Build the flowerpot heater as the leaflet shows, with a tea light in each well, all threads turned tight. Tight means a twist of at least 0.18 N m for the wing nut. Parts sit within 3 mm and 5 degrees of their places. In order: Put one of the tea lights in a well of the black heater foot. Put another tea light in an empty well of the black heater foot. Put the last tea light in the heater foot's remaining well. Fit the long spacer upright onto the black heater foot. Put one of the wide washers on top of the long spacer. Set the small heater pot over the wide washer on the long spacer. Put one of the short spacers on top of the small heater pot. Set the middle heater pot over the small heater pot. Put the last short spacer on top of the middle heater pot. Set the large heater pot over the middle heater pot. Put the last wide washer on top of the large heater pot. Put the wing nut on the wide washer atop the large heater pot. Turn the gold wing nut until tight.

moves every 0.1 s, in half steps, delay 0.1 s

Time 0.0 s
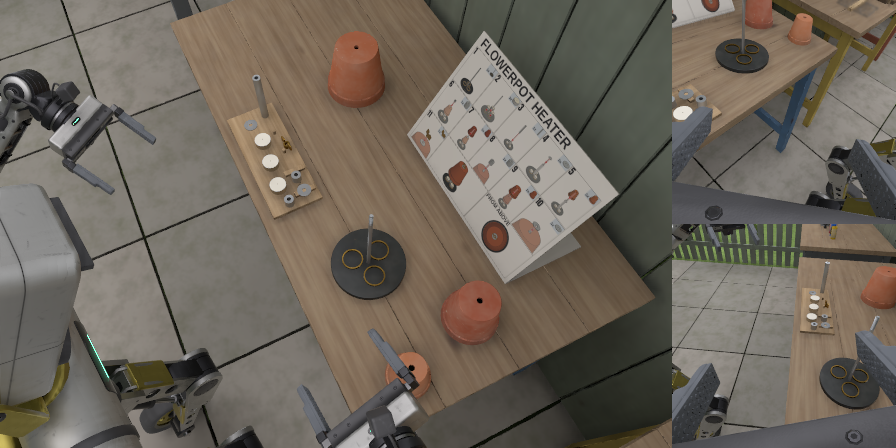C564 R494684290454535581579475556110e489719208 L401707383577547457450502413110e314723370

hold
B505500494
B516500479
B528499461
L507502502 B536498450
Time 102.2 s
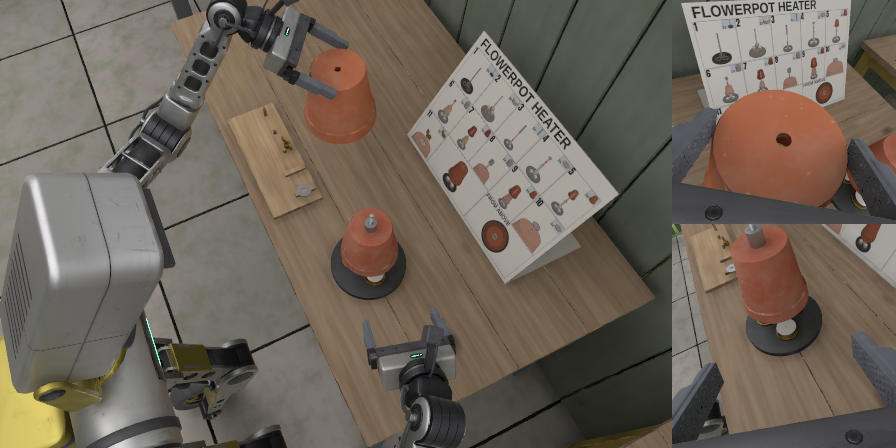C564 R519722315486557581599500517104e495729219 L496688418585549480478500403103e409717408

L489460442499520498500
L493474464499512498500
L498486484
hold
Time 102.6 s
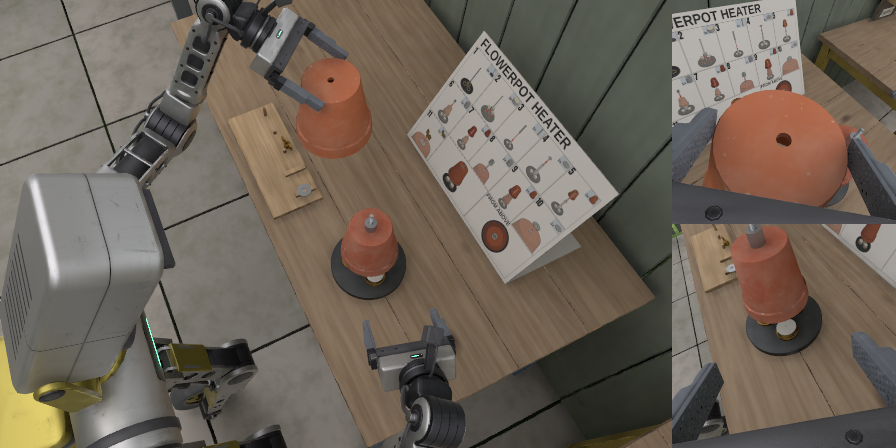C564 R519722315486557581599500516104e495729219 L493680405581549468463500407103e413713408

hold
hold
L507498478e512512491
L516498451
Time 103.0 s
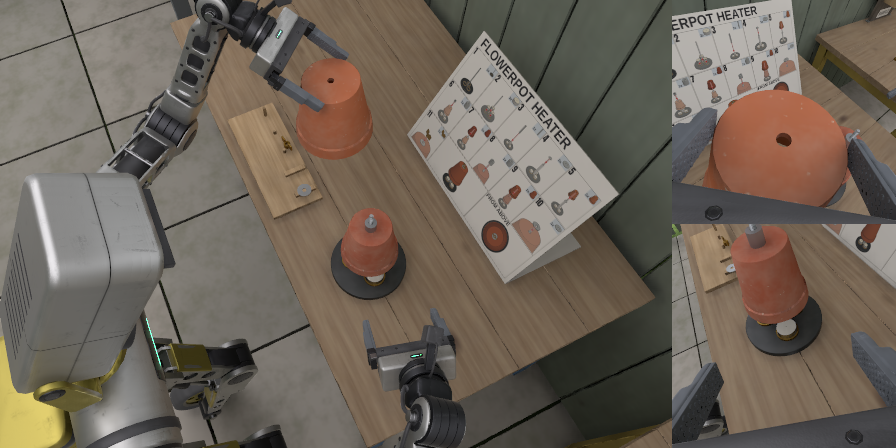C564 R519722315487557581599500516104e495729219 L494679405581549468463500407103e413713408

L523498431
L527496424
L527496419
L527498419499502498500
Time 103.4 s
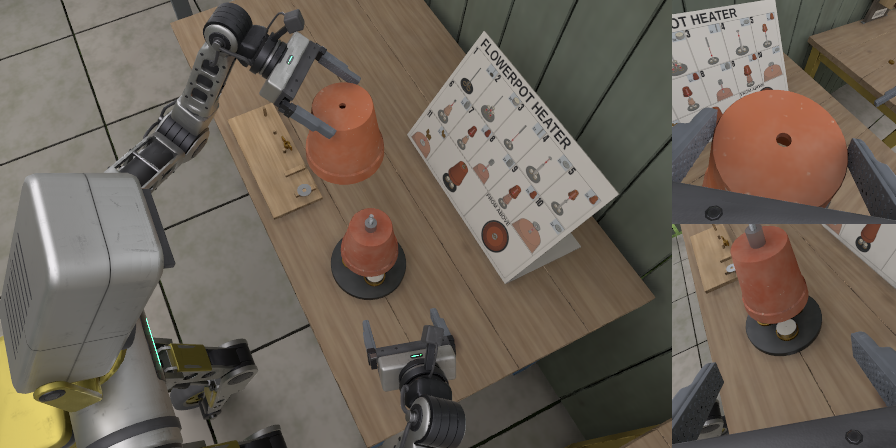C564 R519722315487557581599500516104e495729219 L499679389581549468463500407103e418715406

L527498419e539506479
L527498419e544502475
L527496419e544498475
L526498422
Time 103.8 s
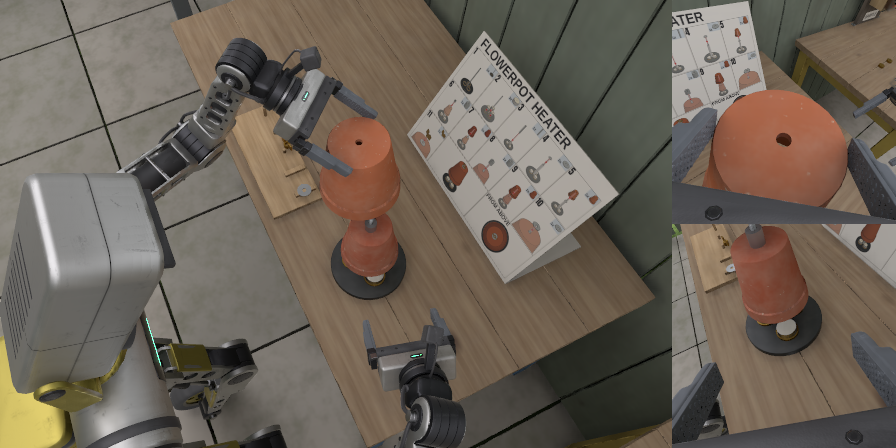C564 R519722315487557581599500516104e495729219 L505679371581549467463500407103e426716401

L523516431
L517536449
L509560473
L502576493
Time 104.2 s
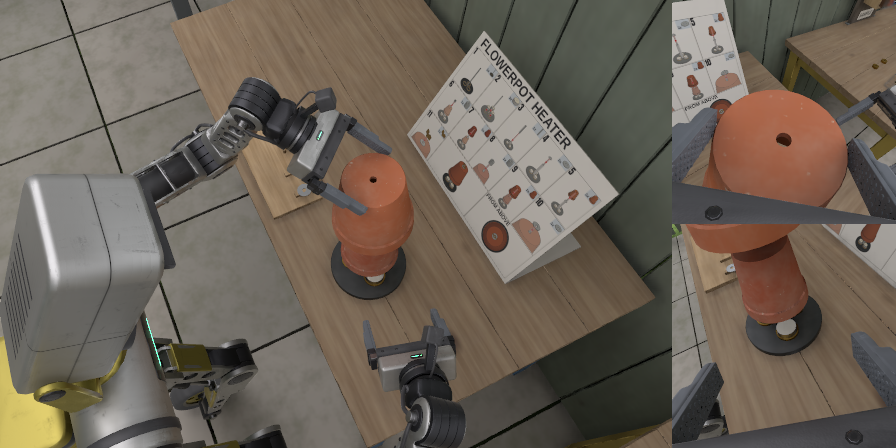C564 R519722315487557581599500516104e495729219 L510685358581548467463500407103e432718396

L498584501
L498582501
L497568499e463546486
L498552501
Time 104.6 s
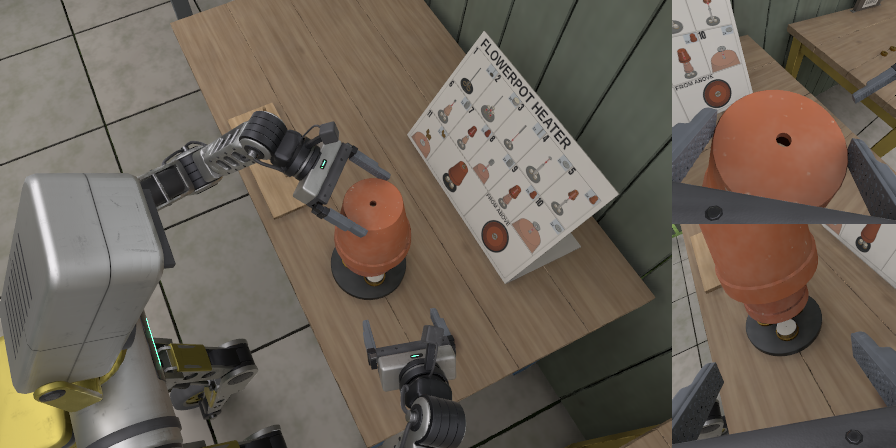C564 R519722315486557581599500516104e495729219 L510704358581548467463500407103e423730395

L500536500
L498524501
L498518501
L500516500
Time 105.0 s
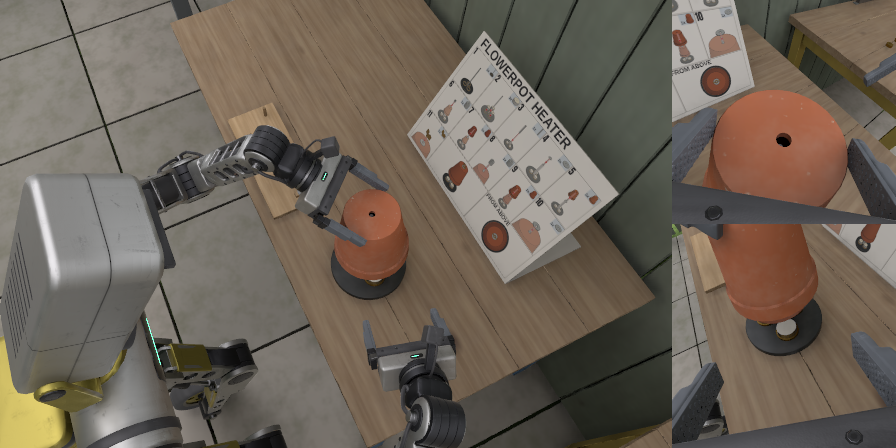C564 R519722315487557581599500516104e495730219 L510711358581548467463500407103e418735393

L500510500
hold
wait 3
L497496499
hold
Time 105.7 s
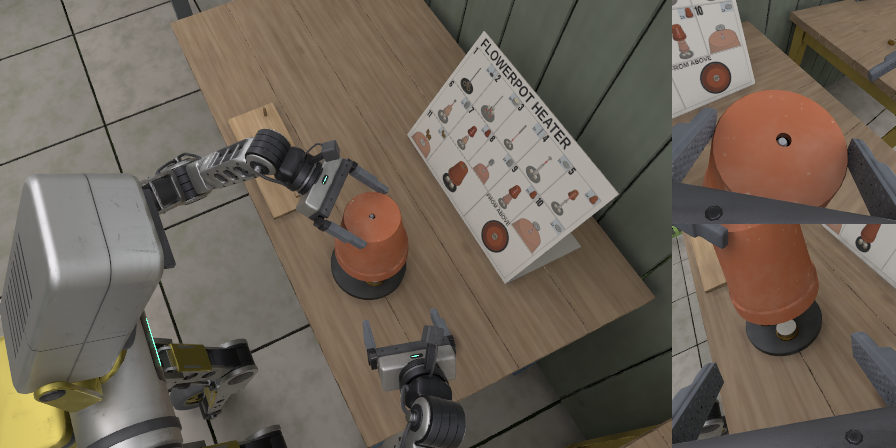C564 R519722315487557581599500516104e495730219 L510713358581549467463500407103e416737392

hold
hold
L498510501
L499522503
L499522503
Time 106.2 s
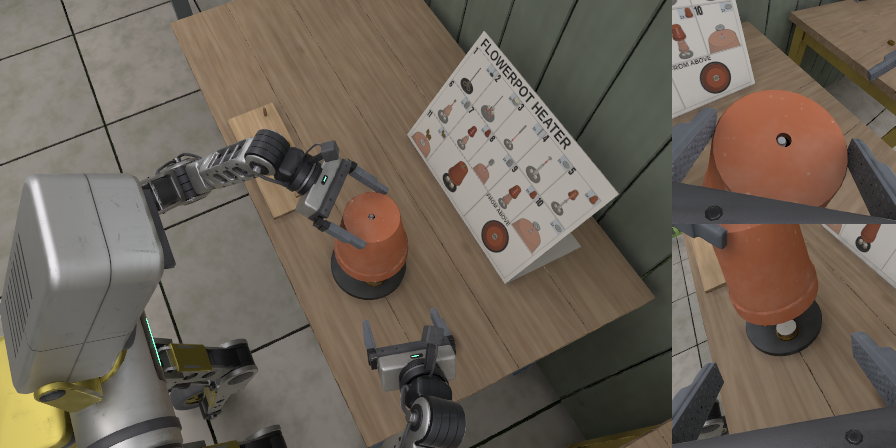C564 R519722315487557581599500516104e495730219 L510714358581549467463500407103e415737392

L500516500
L500508500
L500504500500500500510
hold
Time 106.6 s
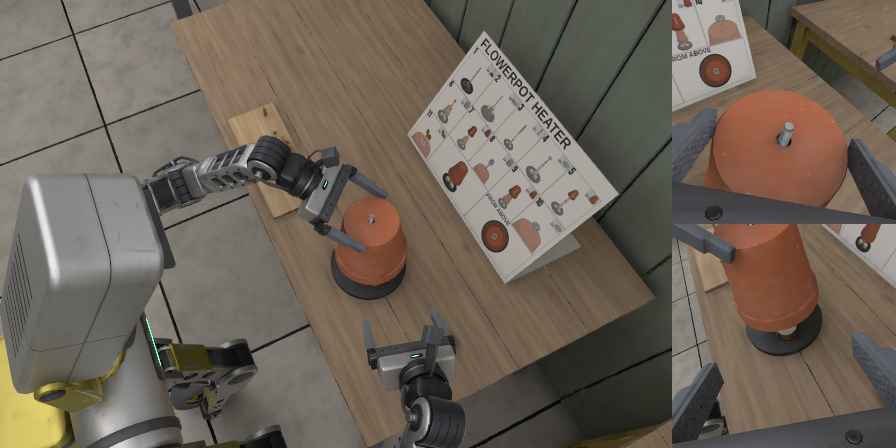C564 R519722315487557581599500516104e495730219 L510719358581548467463500407103e413739391

hold
hold
hold
hold
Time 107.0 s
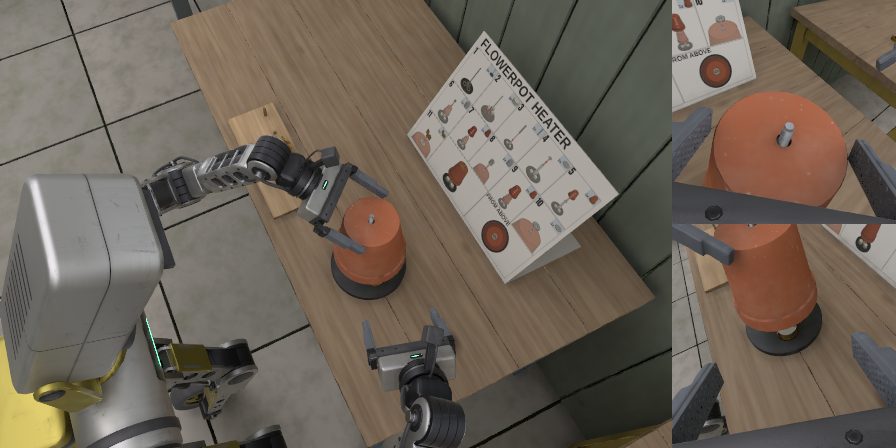C564 R519722315487557581599500516104e495730219 L510718358581548467463500407110e413739391

L500502500
hold
L500504500
hold
hold
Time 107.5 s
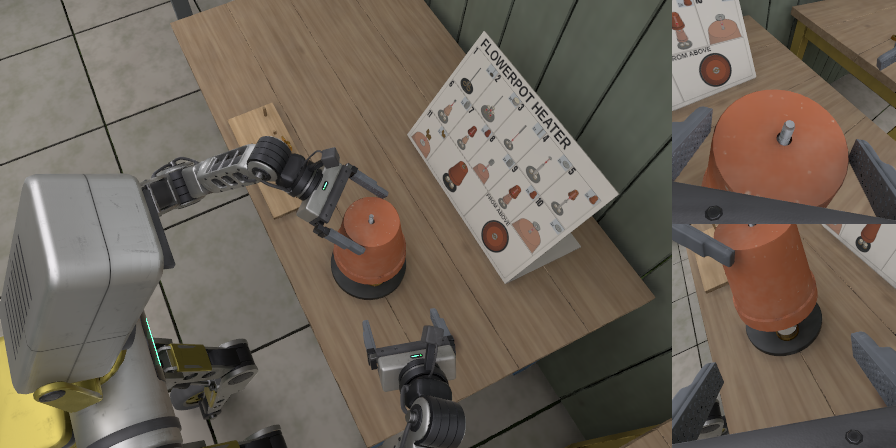C564 R519722315487557581599500516104e495730219 L510719358581548467463500407110e413739391

hold
Le495490510
Le488472530
Le482458543
Le481452546
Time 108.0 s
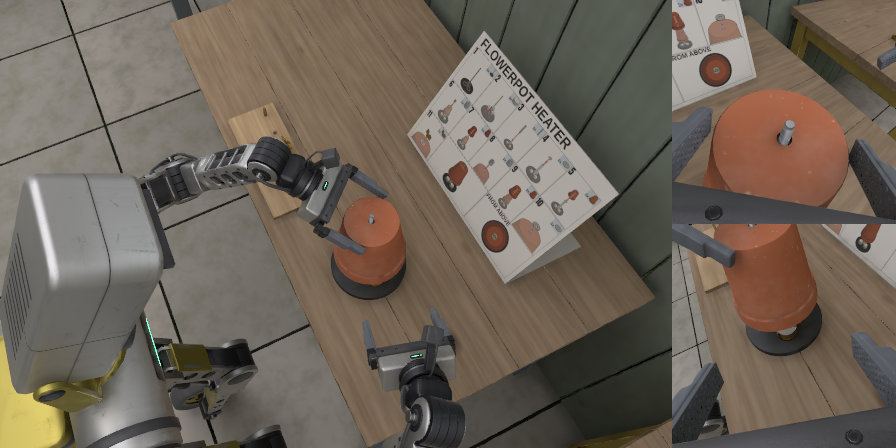C564 R519722315487557581599500516104e495729219 L510719358581548467463500407110e411736394

Le484450542
Le486452537
hold
Le496488508
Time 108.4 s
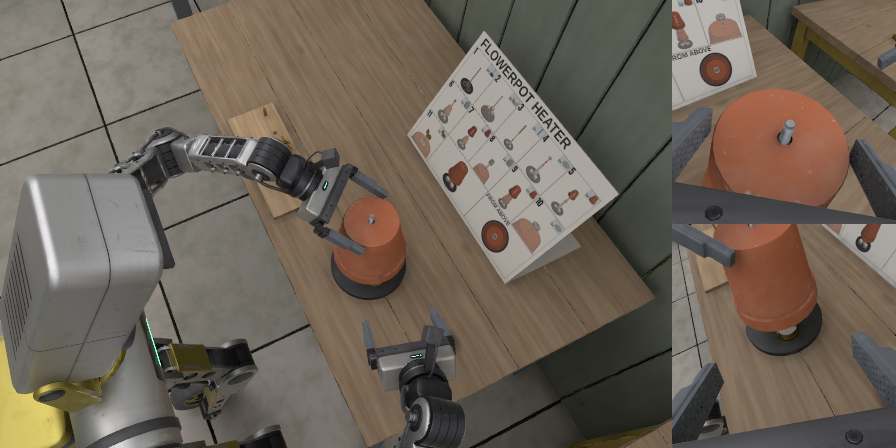C564 R519722315487557581599500516104e495730219 L510719358581548468463500407110e408726404

hold
hold
L483484506
L463468516500498500491
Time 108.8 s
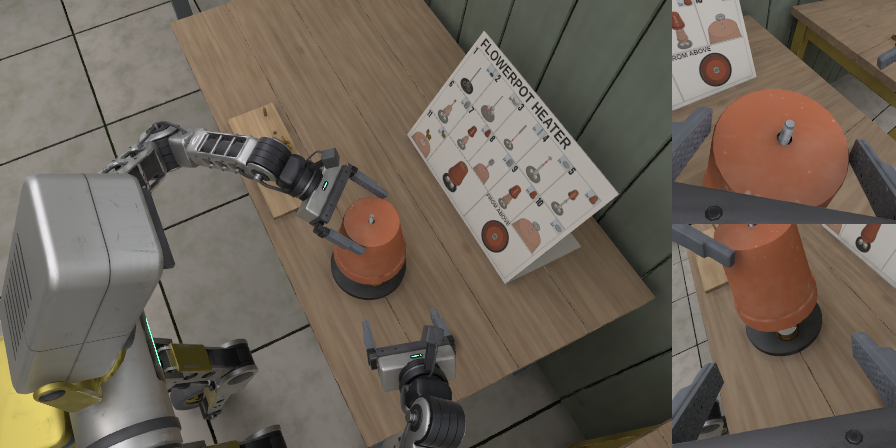C564 R519722315487557581599500516104e495729219 L510719358581548467463500407110e407724405

L441472531502496506500
L433490544505494513474
L444512551506488521500
L460530553505484526479
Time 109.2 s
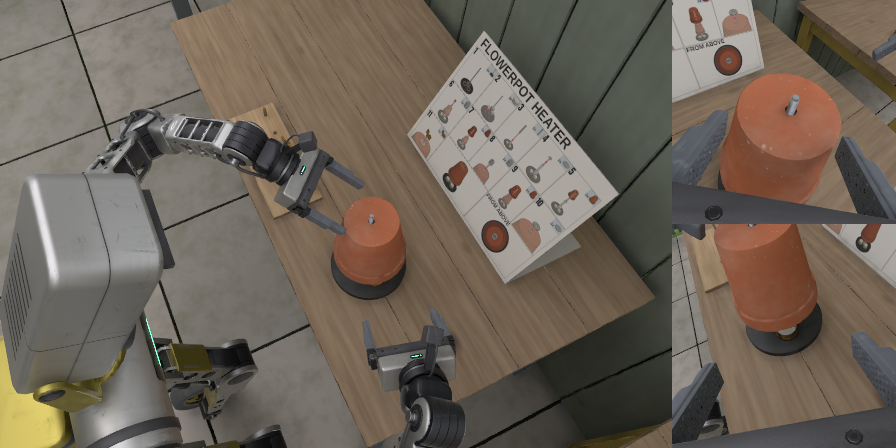C564 R519722315486557581599500517104e495730219 L499714365580553471466500406080e397718410

L469540554507484529500
L470544556508482531482
L469546554508482531500
L469550554507482529500
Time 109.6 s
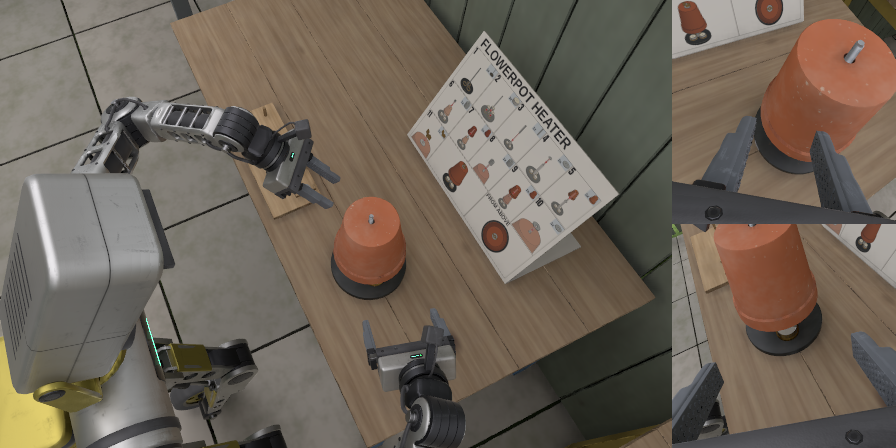C564 R519722315487557581599500516104e495730219 L491722377570570483478499402040e392713412

L469556554505482530500
L467562553503482531500
L467566553503484531500
L467568553501484532500
